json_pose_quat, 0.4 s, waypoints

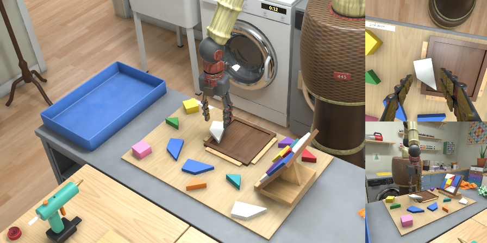R 513 -373 85, 0 0 -100, 10 99 0, 63. Camera 1734 113 1194, -68 -35 -64, -37 92 -10
{"arm": {"position": [0.513, -0.373, 0.085], "rotation": [0.002, 0.051, 0.999, 0.002], "gripper": 0.063}}

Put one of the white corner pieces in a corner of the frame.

{"arm": {"position": [0.509, -0.377, 0.081], "rotation": [0.003, -0.019, 1.000, 0.001]}}
